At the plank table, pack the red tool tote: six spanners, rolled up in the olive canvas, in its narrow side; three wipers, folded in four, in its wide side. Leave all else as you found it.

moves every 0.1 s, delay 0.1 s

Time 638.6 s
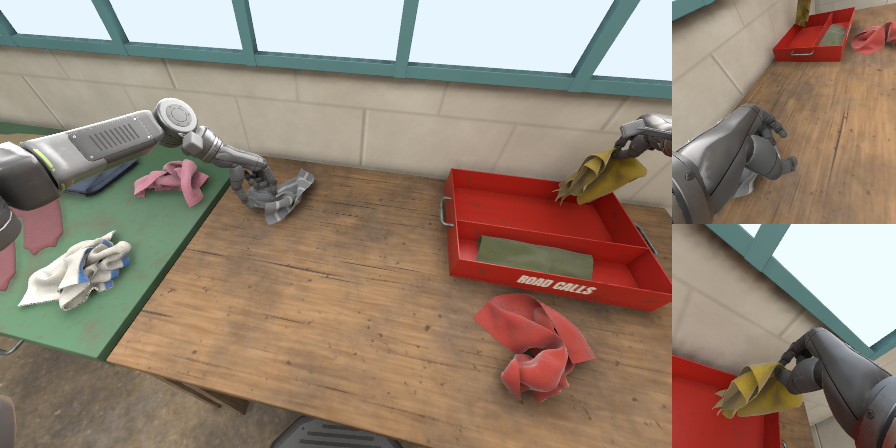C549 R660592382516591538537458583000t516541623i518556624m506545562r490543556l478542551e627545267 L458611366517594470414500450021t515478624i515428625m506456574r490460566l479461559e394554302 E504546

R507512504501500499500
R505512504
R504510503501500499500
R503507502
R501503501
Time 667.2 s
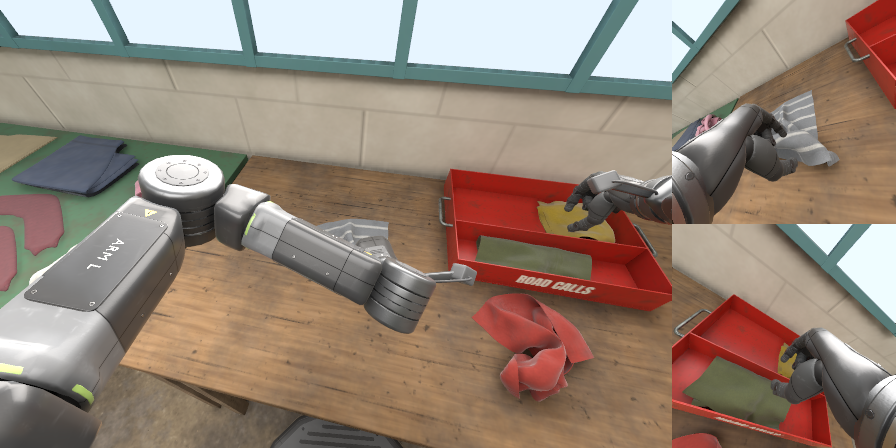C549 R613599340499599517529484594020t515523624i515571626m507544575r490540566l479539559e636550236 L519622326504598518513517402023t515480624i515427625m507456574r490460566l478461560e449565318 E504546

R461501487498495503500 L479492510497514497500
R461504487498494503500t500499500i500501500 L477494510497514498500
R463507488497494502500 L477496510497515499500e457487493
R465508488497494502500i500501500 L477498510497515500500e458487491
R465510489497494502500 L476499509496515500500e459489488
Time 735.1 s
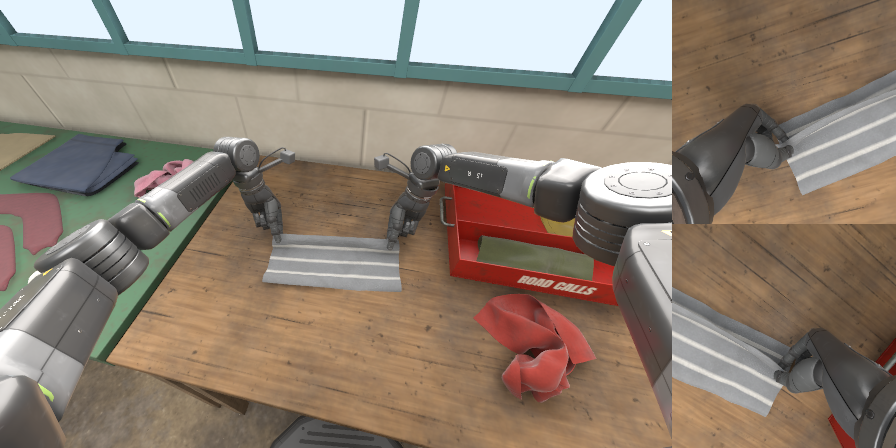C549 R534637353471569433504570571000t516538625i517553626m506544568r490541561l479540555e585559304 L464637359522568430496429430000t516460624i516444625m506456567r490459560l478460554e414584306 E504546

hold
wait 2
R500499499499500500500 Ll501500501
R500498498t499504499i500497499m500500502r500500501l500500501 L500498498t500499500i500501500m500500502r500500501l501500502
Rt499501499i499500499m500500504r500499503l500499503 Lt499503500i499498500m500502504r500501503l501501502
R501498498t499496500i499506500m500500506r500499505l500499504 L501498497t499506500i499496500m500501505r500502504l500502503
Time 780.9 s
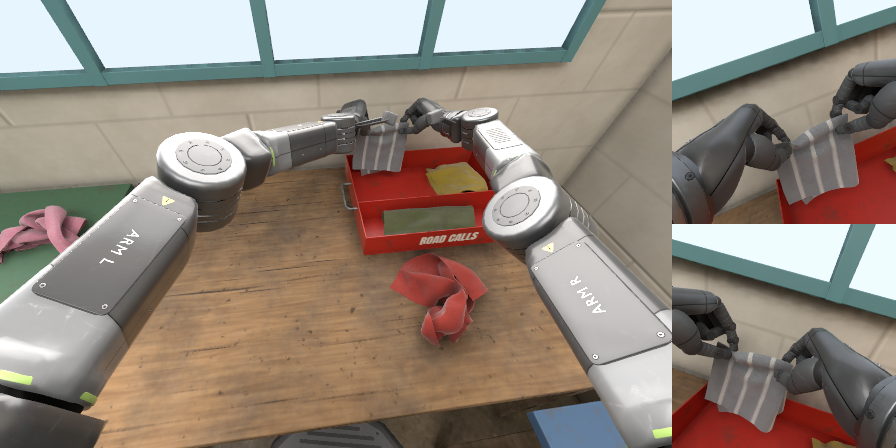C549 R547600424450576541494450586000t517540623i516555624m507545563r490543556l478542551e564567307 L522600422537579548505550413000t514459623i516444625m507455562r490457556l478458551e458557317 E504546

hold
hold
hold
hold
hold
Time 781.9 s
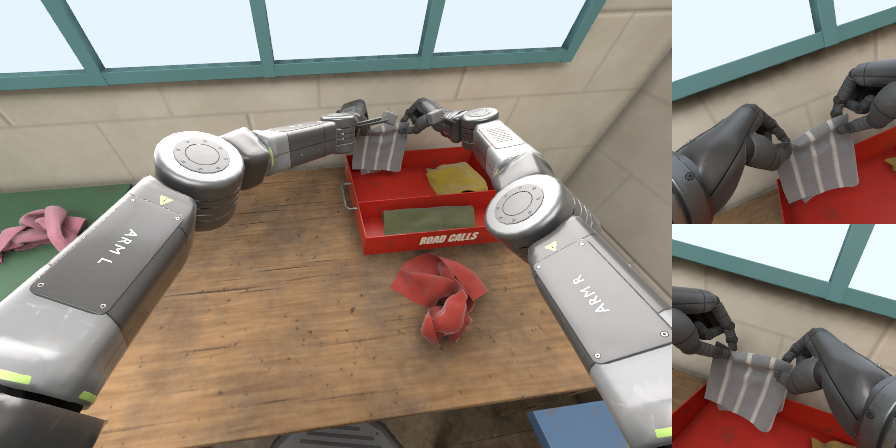C549 R547600424450576541494450586000t517540623i516555624m507545563r490543556l478542551e565567307 L522600422537579548505550413000t514459623i516444625m507455562r490457556l478458551e458557317 E504546

R500499497501500500500 L498500498501500500500
R499501497e509492500 L498502498502500500500
R499504496503500500500e511493501 L498505498503500500500
R498505496504500500500e507501500 L499507498504500500500
R498508496505500501500e499511498 L498508499505500500500
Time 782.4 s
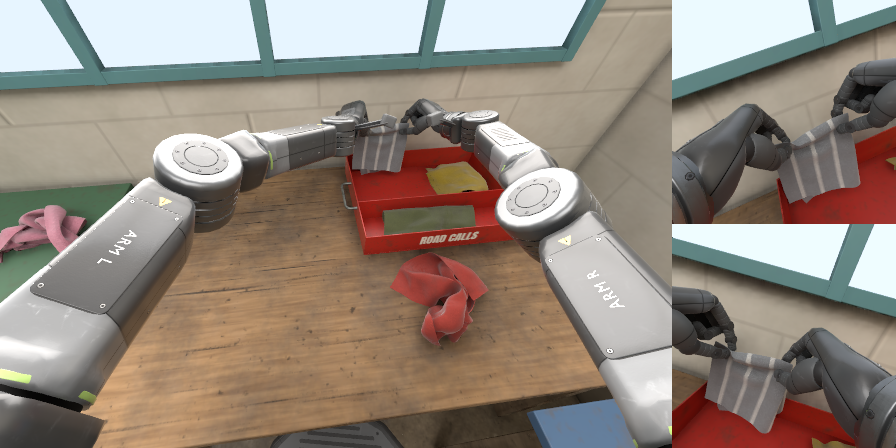C549 R547601424450576543494448585000t517540623i516555624m507545563r490543556l478542551e567564307 L522601422537578550505552415000t514459623i516444625m507455562r490457556l478458551e457558317 E504546

R499510496505500501500e495516498 L498510498506500500500
R498509496505500500500e497513499 L498510498505500500500
R499509495504500500500e503508498 L499509496503500500500
R500508493e511500499 L499507495
R501508491499500500500e517494499 L500507493
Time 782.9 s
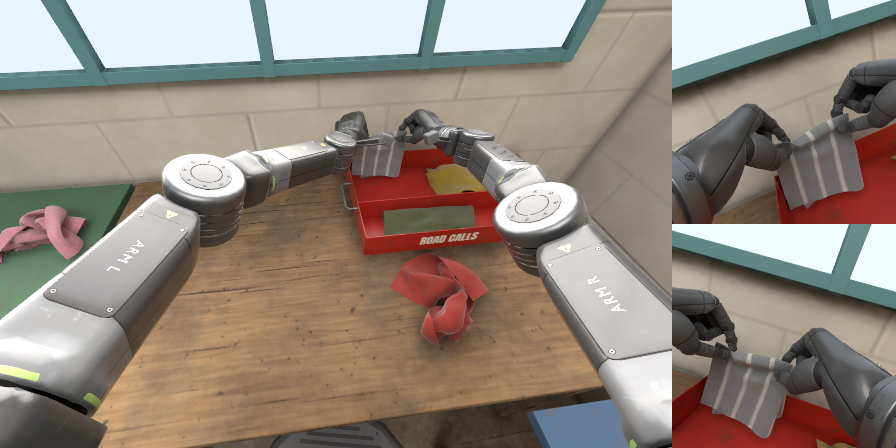C549 R547607424450571549495441581000t517540623i516555624m507545563r490543556l478542551e568570306 L522607422537574556505558419000t514459623i516444625m507455562r490457556l478458551e457565316 E504546

R500506490498500500500 L500507492499499500500
R500506490498500500500 L500508491497500500500
R500505489497500500500 L500507490496500500500
R500506488496500499500 L499506489496500499500
R500505488496500499500 L500505489496500499500
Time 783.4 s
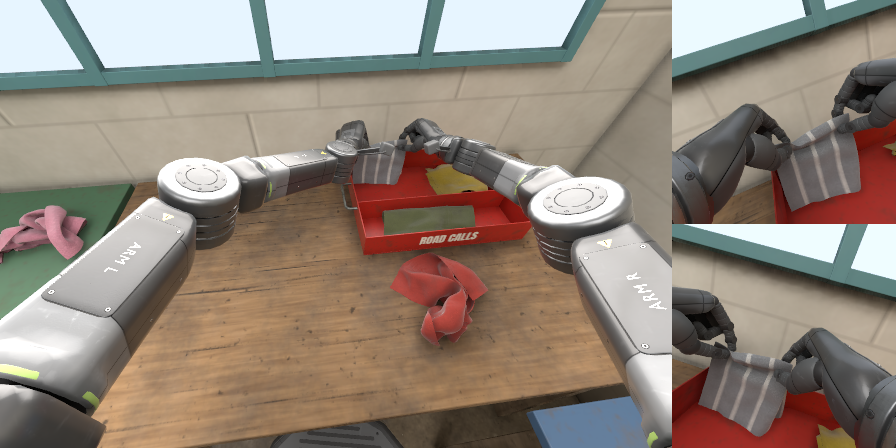C549 R547611420450573546495444583000t517540623i516555624m507545563r490543556l478542551e577566305 L522611418537576553505556417000t514459623i516444625m507455562r490457556l478458551e454566316 E504546

R500504487496500500500 L500505489496500500500
R501505487496500500500 L501505488496500500500
R501505486495500499500 L500505487495500500500
R500505487495499499500 L500505487495500499500
R500505487495499500500 L500505488495500499500
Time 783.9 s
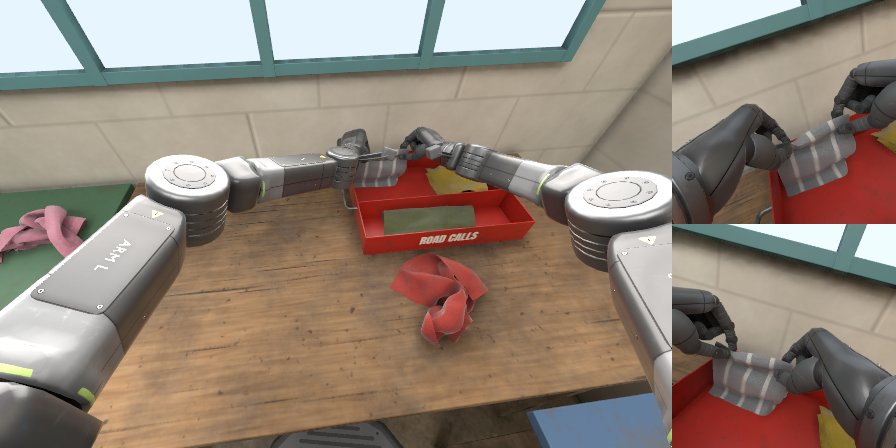C549 R548615414450577541495451587000t517540623i516555624m507545563r490543556l478542551e585562303 L523615412537580547506549413000t514459623i517444625m507455562r490457556l478458551e450565317 E504546

R500506487494500500500 L500506488494500500500
R501505488494500499500 L500506488494500500500
R500506488494500499500 L500506489494500500500
R500507488493500499500 L500506489493500499500
R500506489493500499500 L500506489494501499500
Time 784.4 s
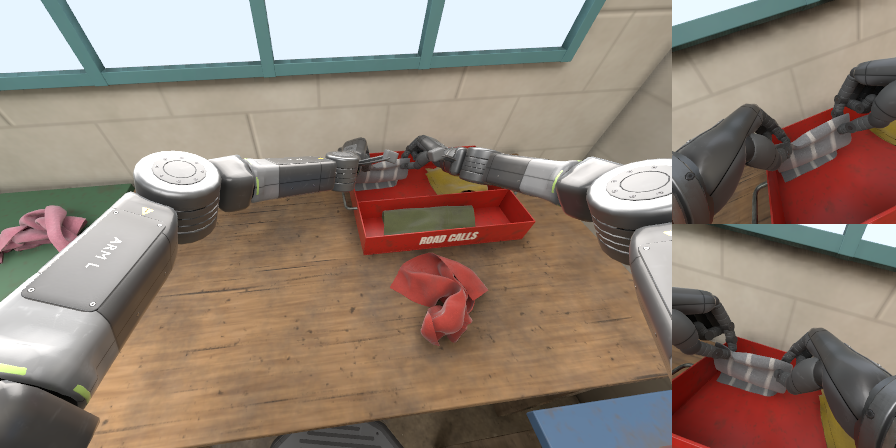C549 R548619408451581532494460591000t517540623i516555624m507545563r490543556l478542551e588557302 L523619407538584539506540409000t514459623i517444625m507455562r490457556l478458551e448564317 E504546

R500506490494500499500 L500507490494501500500
R500507489495500500500 L500508490494500500500
R500508490495500500500 L501507491495500500500
R501506491495500499500 L501507491496500499500
R500505493496500499500 L500505492496500499500
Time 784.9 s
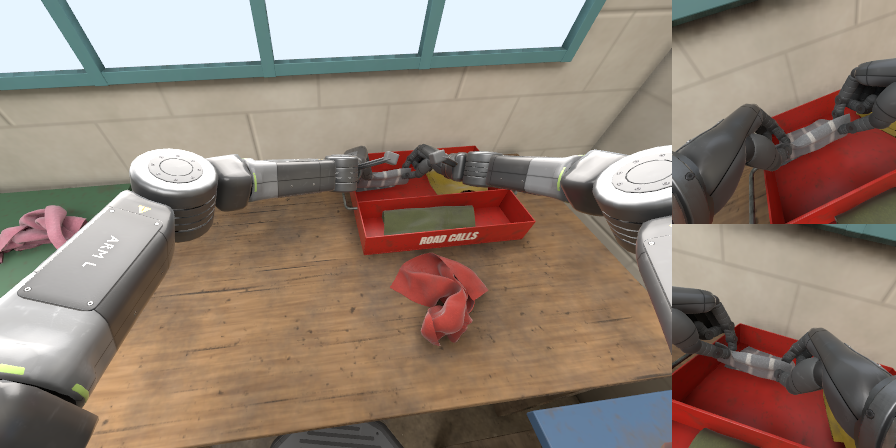C549 R549623403451584524494470595000t517540623i516555624m507545563r490543556l478542551e588553302 L524623402539587530506530405000t514459623i517444625m507455562r490457556l478458551e447563317 E504546

R499503494 L499503495
R499502496498500500500 L499501497499500500500
hold
R499499498 L499499498
hold
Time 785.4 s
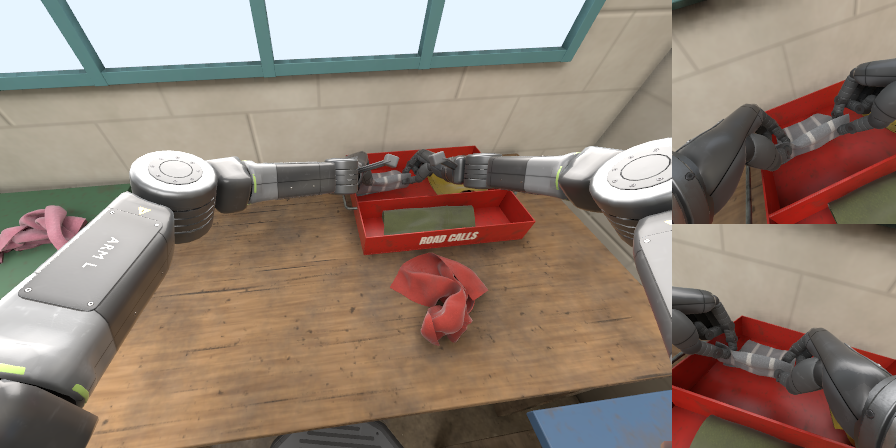C549 R549626401451585519494475597000t517540623i516555624m507545563r490543556l478542551e587552303 L524626399539588526506526404000t514459623i517444625m507455562r490457556l478458551e447564317 E504546

hold
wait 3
R499499500 L499499500
hold
hold
hold
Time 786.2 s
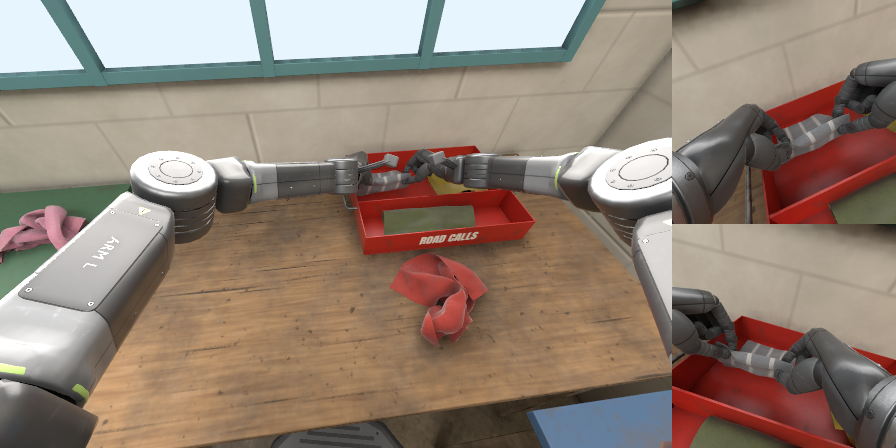C549 R549626401452585520494474597000t517540623i516555624m507545563r490543556l478542551e587552303 L524626400539588526506526404000t514459623i517444625m507455562r490457556l478458551e447564317 E504546

R499497499501500500500 L500496499
R499494500 L500494500
R499491501502500500500 L500490501502500500500
R499488502503500500500 L499487502503500500500e501493501
R500485503503500500500 L499484503503500500500
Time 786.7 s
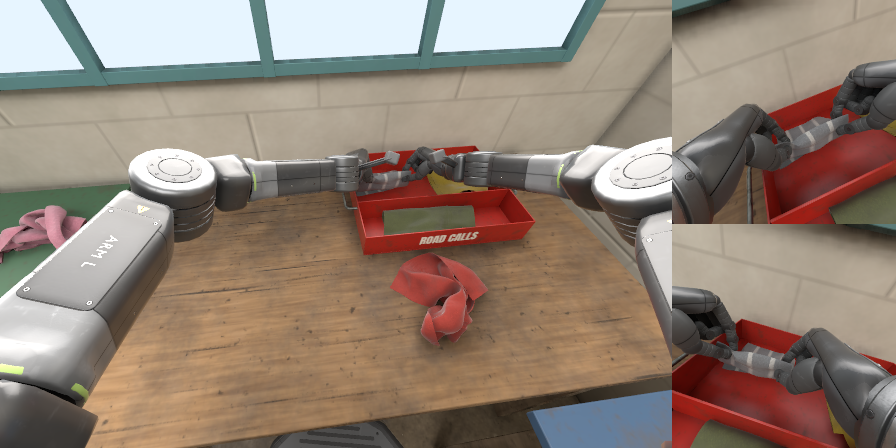C549 R549624402451585521494472596000t517540623i516555624m507545563r490543556l478542551e587551303 L524623400539588528506528404000t514459623i517444625m507455562r490457556l478458551e447563317 E504546

R500483504503500500500 L500482504503500500500
R500482505504500500500 L500481505503500500500
R500483505504500500500 L500482505504500501500
R501484505503500501500 L501482506504500501500
R501485506503500501500 L502482506504500500500
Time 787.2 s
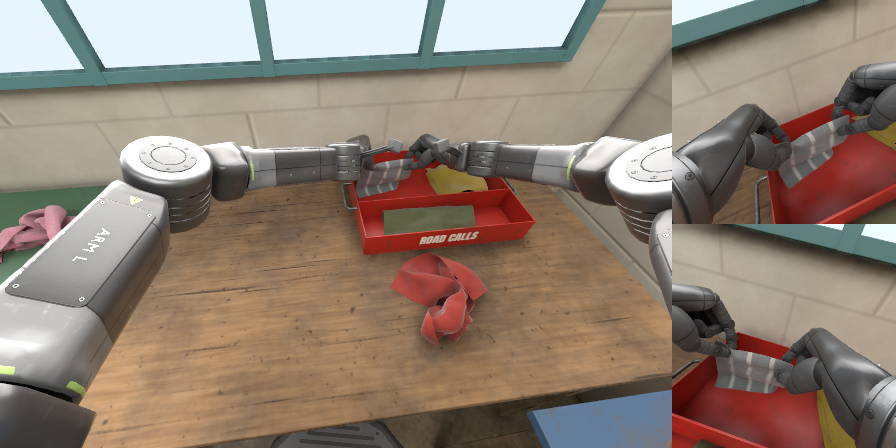C549 R550616405451583526494467594000t517540623i516555624m507545563r490543556l478542551e589549302 L525615403538586533506533406000t514459623i517444625m507455562r490457556l478458551e447559318 E504546

R502486507504500500500 L502482507503500500500
R502486507504500500500 L503483507503500500500
R502487507503500500500 L504483507503500500500e510493500
R503487507503500500500 L503483508503500500500e510492499
R503487507503500500500 L503483508504500500500
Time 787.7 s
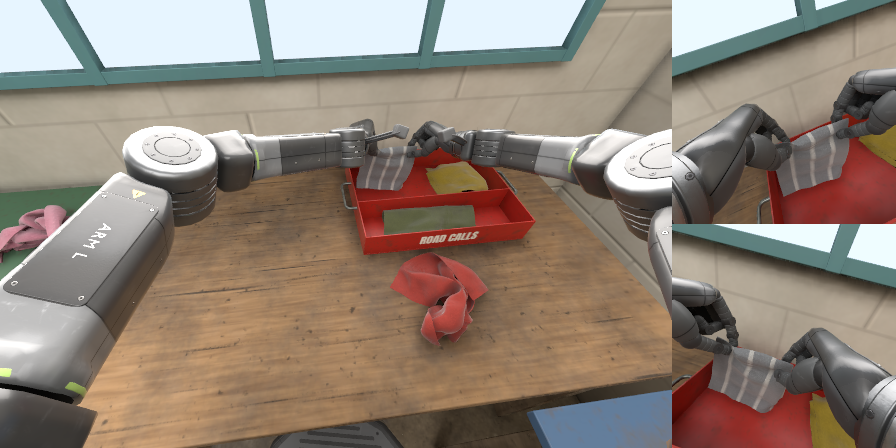C549 R551609410451581531494461592000t517540623i516555624m507545563r490543556l478542551e588548302 L527606408538584538506538408000t514459623i517444625m507455562r490457556l478458551e450556318 E504546

R503487507503500500500 L503483508
R502489506503500500500 L503485506503500500500
R502491505503500500500 L502487505503500500500
R501493504 L501490504
R500495502501500500500 L500493502
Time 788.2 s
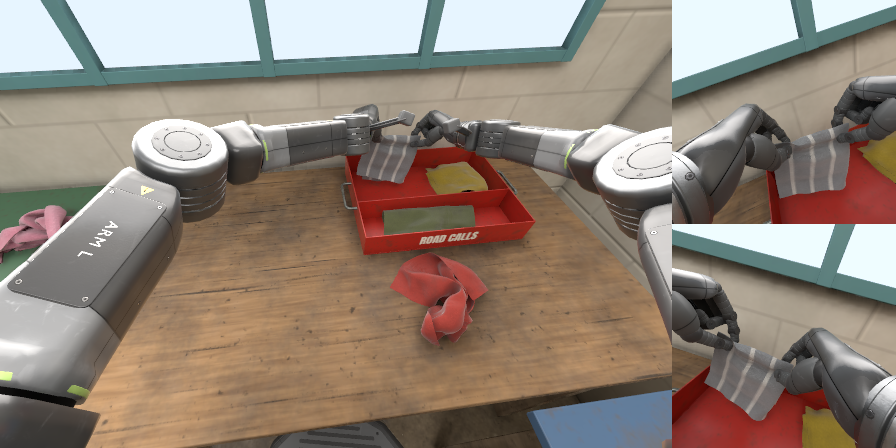C549 R553604414451580535494457590000t517540623i516555624m507545563r490543556l478542551e586549303 L529599412538583542506543410000t514459623i517444625m507455562r490457556l478458551e454553317 E504546

R499496500 L499496500501500500500
L499498499
hold
hold
hold
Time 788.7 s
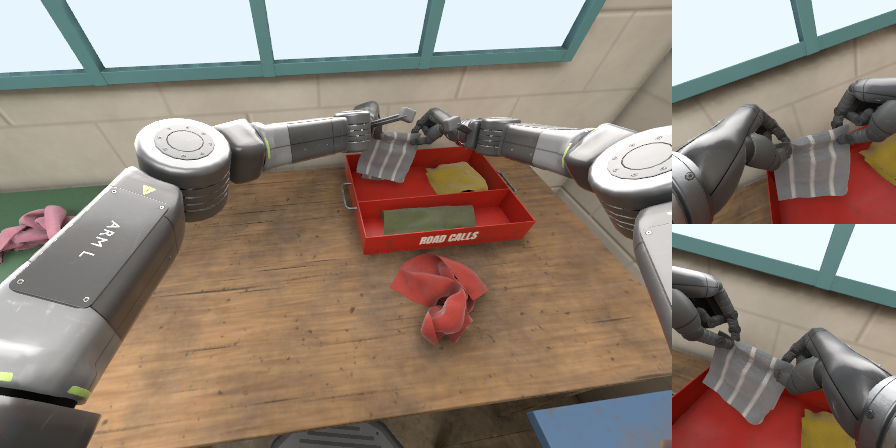C549 R553603414451579535494456590000t517540623i516555624m507545563r490543556l478542551e585549304 L529598413538582542506544410000t514459623i517444625m507455562r490457556l478458551e455553317 E504546

L499498498
R499497498e500502501 L499497498e500501501
Re502502501 Le499502502
Re503502501 Le497504503
Re504502501 Le496506504
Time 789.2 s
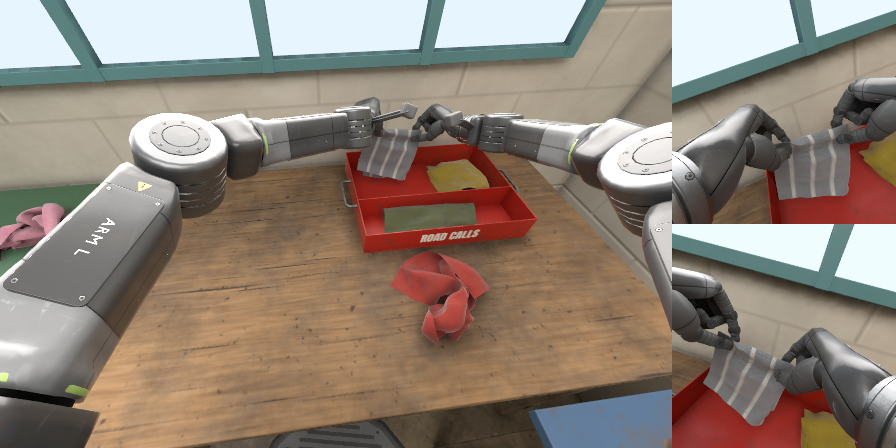C549 R553601414450579535494456590000t517540623i516555624m507545563r490543556l478542551e586547303 L529596412538582542505544410000t514459623i517444625m507455562r490457556l478458551e454551317 E504546

R499497499e505502501 L498497499e494507505
Re505503501 Le494508506
Re505503501 Le495508505
R499497498e504503501 L499497498e496508505
R499498498e503503501 L499498498e496508505
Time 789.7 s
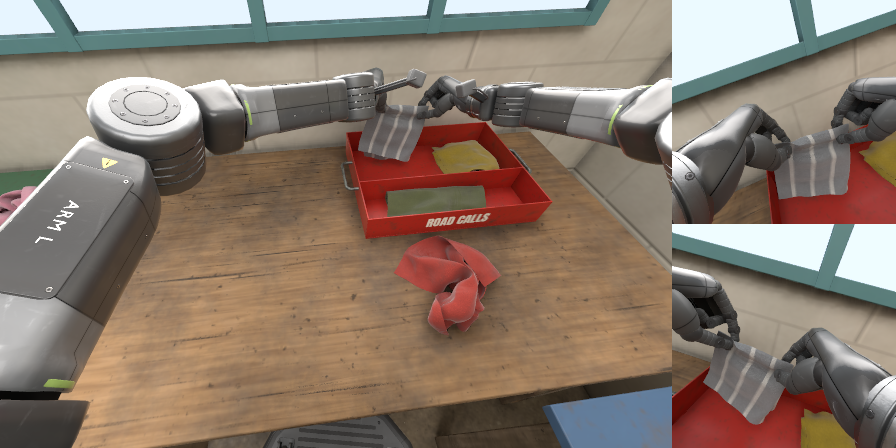C552 R553589409451579536494456590000t517540623i516555624m507545563r490543556l478542551e589537298 L529584407538582543506544410000t514459623i517444625m507455562r490457556l478458551e451544315 E504546

R499500498e501504502 L499500499e497508504
R499500499e500503502 L499500499e499506503
L498498499e500503502
hold
hold
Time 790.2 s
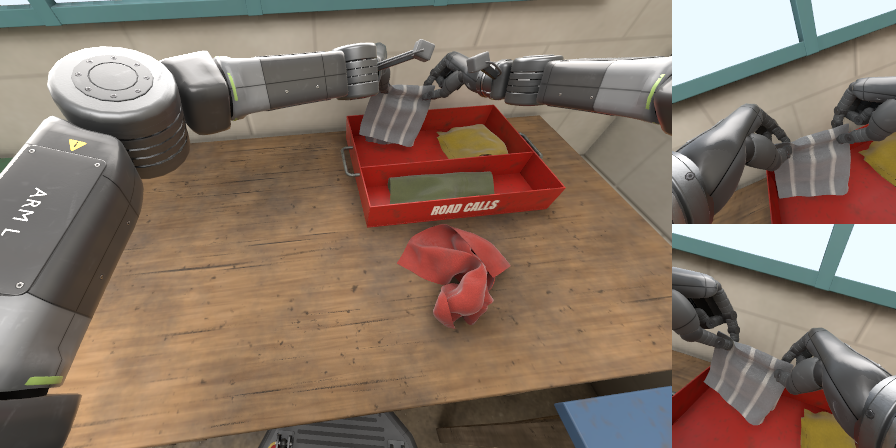C553 R553583406451579536494456590000t517540623i516555624m507545563r490543556l478542551e590530294 L528578404538582542506544410000t514459623i517444625m507455562r490457556l478458551e448539313 E504546

L499499499
hold
hold
hold
hold
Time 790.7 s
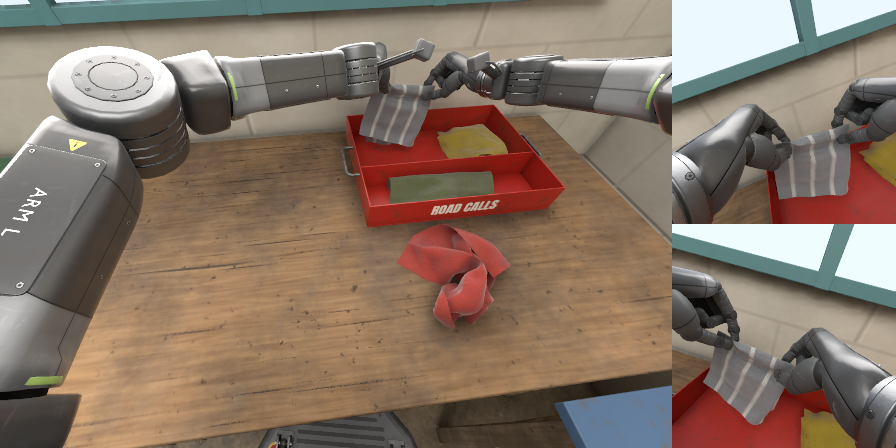C553 R553583406451579535494456590000t517540623i516555624m507545563r490543556l478542551e590530294 L528578404538582542506544410000t514459623i517444625m507455562r490457556l478458551e448539313 E504546

hold
hold
hold
hold
hold
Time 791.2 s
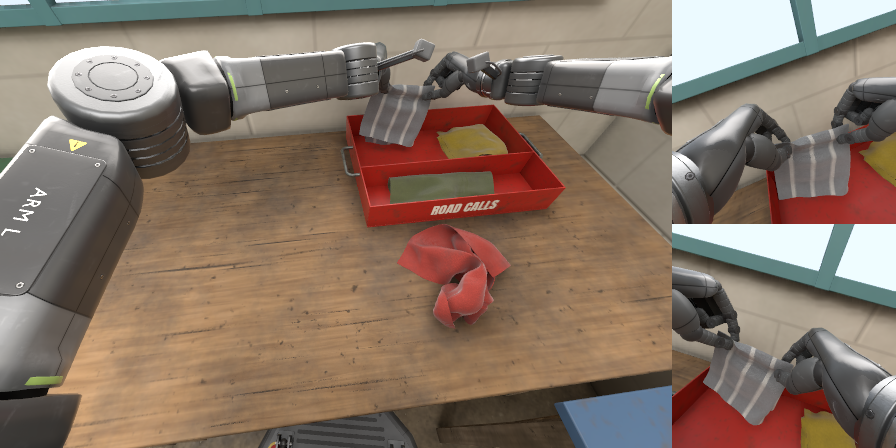C553 R553583406451579535494456590000t517540623i516555624m507545563r490543556l478542551e590530295 L528578404538582542506544410000t514459623i517444625m507455562r490457556l478458551e448539313 E504546

hold
hold
R498500501 L498500501
R498501504 L498501504
R497502508501500500500 L497502508501500500500
R497503511 L497503512
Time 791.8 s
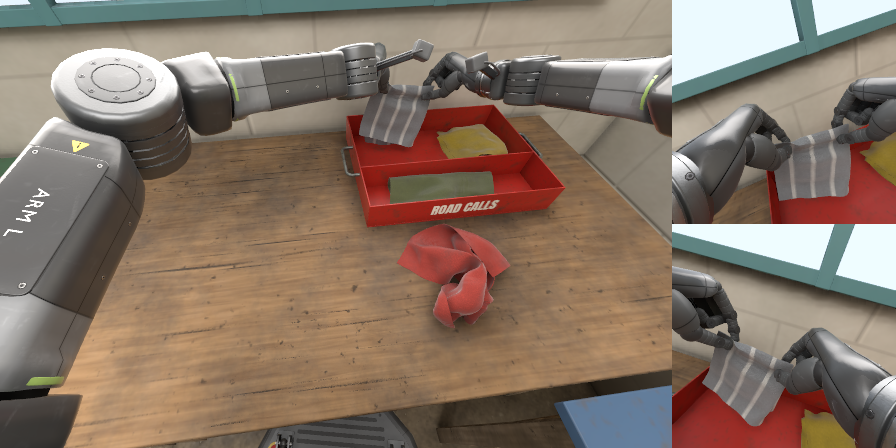C553 R552583407451579535494456590000t517540623i516555624m507545563r490543556l478542551e589531296 L528578405538582542505544410000t514459623i517444625m507455562r490457556l478458551e449540313 E504546

R496504514502500500500 L497504513502500500500
R496504515 L497505514
R496505514 L496504515
R496504514502500500500 L497504514501499499500
R497504512 L497505512502499499500
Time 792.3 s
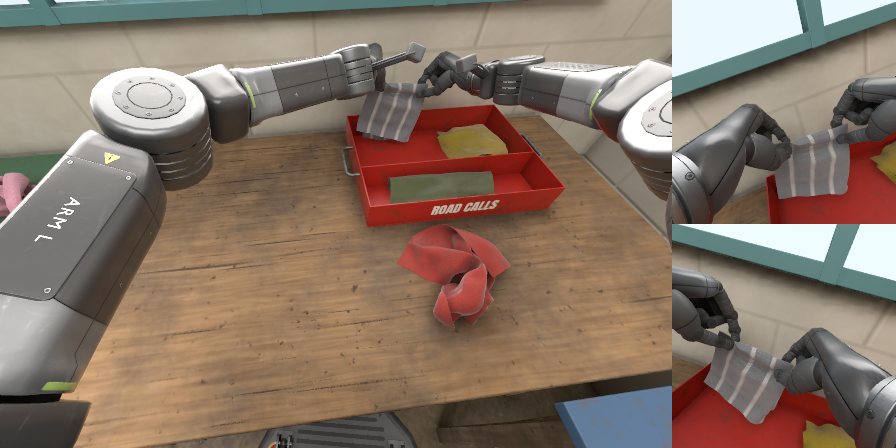C553 R551586414450579537494455589000t517540623i516555624m507545563r490543556l478542551e580539300 L527581413538582544505545411000t514459623i517444625m507455562r490457556l478458551e454544313 E504546

R497505509 L497505509
R497506505 L497506506
R498506501 L498506502
R499505499 L499506500e505513498
R499505497 L499505498
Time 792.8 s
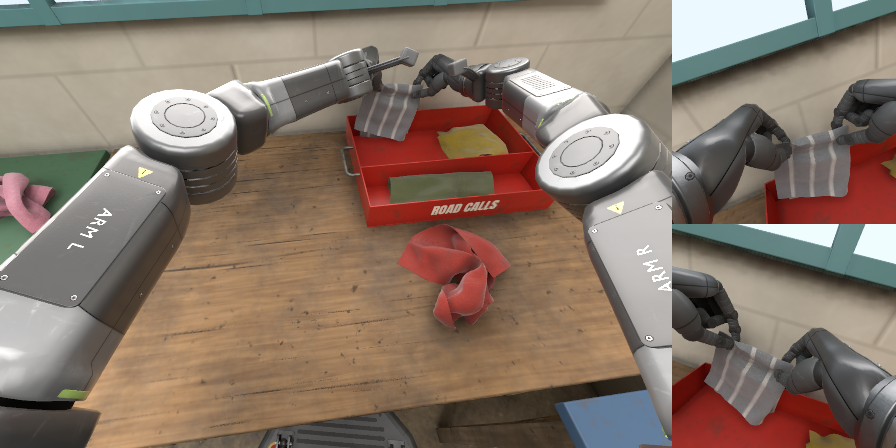C553 R550589420450578538494453588000t517540623i516555624m507545563r490543556l478542551e571553304 L526584418538581545506547412000t514459623i517444625m507455562r490457556l478458551e460549312 E504546

R499505495 L498504496499500500500
R500501493499501500500 L499502494
R500499490498501500500 L500500491499500500500
R500499489498500500500 L500499490498500500500
R500499489498499500500 L499499490498500500500
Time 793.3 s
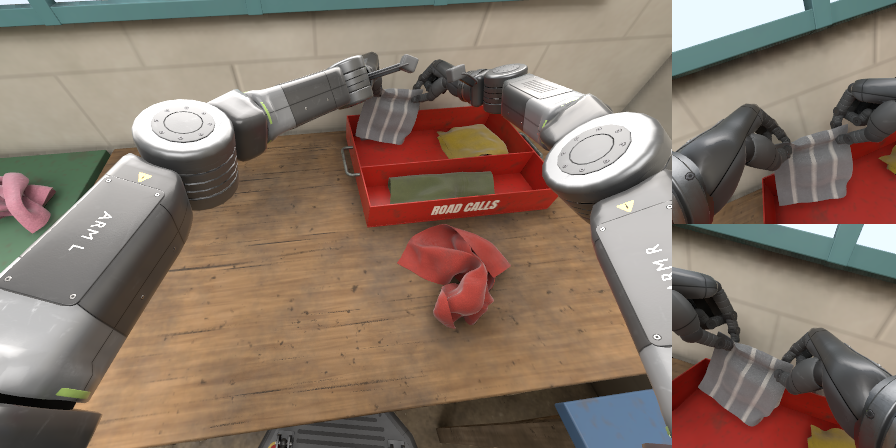C553 R551592418451579537495455589000t517540623i516555624m507545563r490543556l478542551e574550303 L527587416538581544506546411000t514459623i517444625m507455562r490457556l478458551e458551313 E504546

R500500489498500499500e513491496 L500500490498500500500
R500499489498500499500 L499500490498500500500
R500499490498500500500 L499500491498500500500
R500499490498500500500 L499500490498500499500
R499501489498500500500 L499500490498500499500
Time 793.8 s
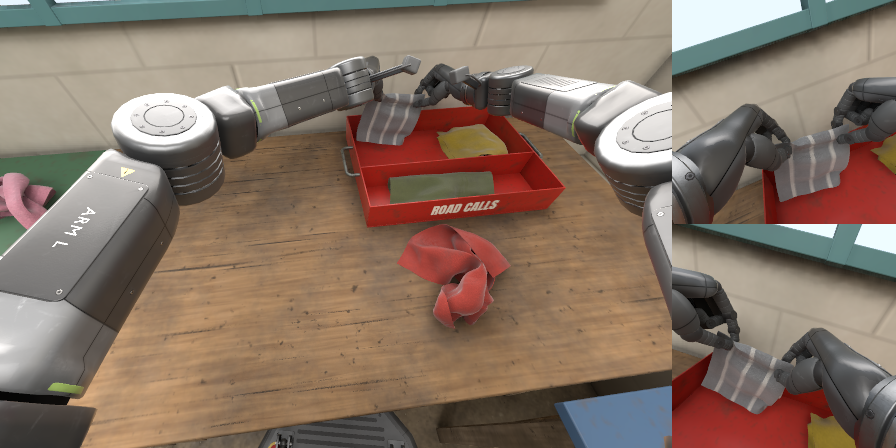C553 R551592414451580534494458590000t517540623i516555624m507545563r490543556l478542551e581544301 L527587412538583541506542410000t514459623i517444625m507455562r490457556l478458551e454550314 E504546

R500500489498500500500 L499500490498500500500
R499500489498499500500 L500501490498500500500
R499500490498500499500 L500501490498501500500
R500500491498500499500 L499501491498500500500
R499499493 L498500493
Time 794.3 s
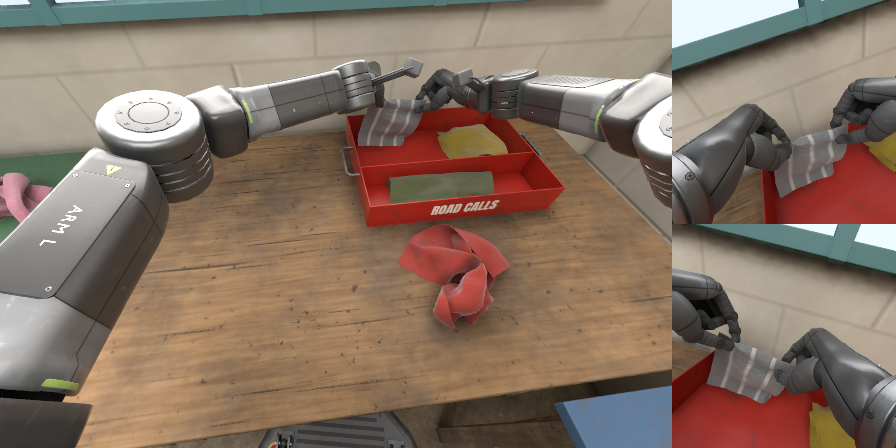C553 R551593409451581531494461592000t517540623i516555624m507545563r490543556l478542551e585539299 L527589407538584538506539408000t514459623i517444625m507455562r490457556l478458551e450549314 E504546

R499499495499500500500 L499499494499500500500
R499499497
L499499498
hold
hold
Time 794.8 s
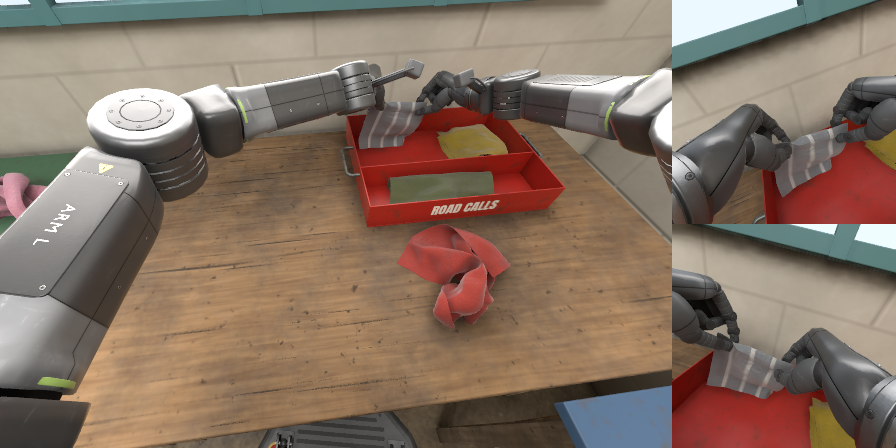C553 R551594407451582530494463593000t517540623i516555624m507545563r490543556l478542551e586538298 L527589406538585537506537407000t514459623i517444625m507455562r490457556l478458551e449549314 E504546

hold
hold
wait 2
R499498498 L498499498
R498497497 L497500497499500499500
R497497495499500500500 L496501496
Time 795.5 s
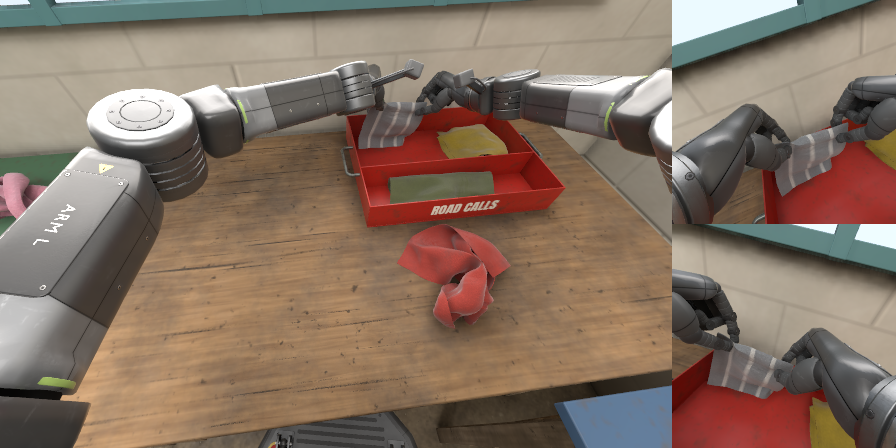C553 R551594407451582530494463593000t517540623i516555624m507545563r490543556l478542551e586538298 L527589405538585537506537407000t514459623i517444625m507455562r490457556l478458551e449549314 E504546

R495497494498500500500 L495501495498500500500
R495496494497500499500 L494502494498500500500
R495495494497500499500 L494502493498500500500
R495496493 L495503493498500500500
R495498492498500500500 L495502493498500500500
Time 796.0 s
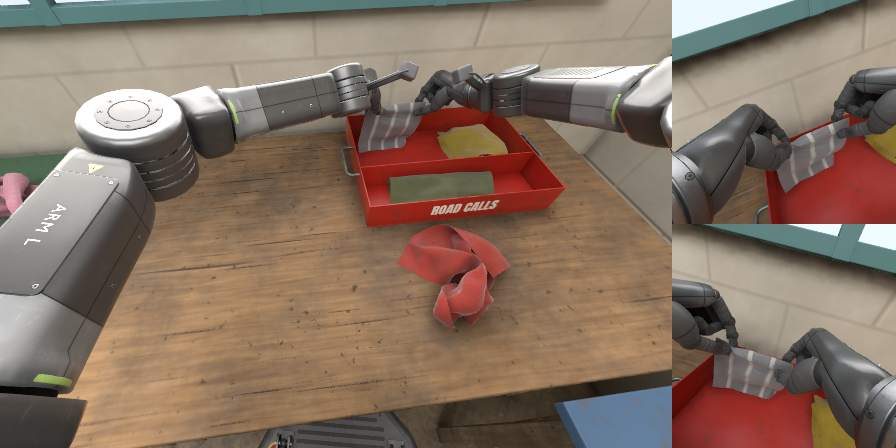C553 R550592405451583527494466594000t517540623i516555624m507545563r490543556l478542551e586534297 L525591403538586534506534406000t514459623i517444625m507455562r490457556l478458551e446549314 E504546

R497498492498500500500 L496501492498500499500
R497498492498500500500 L497500491498500499500
R498499491498500500500 L498500491498500500500
R498499491 L498500491498500500500
R498500491499500500500 L498501491
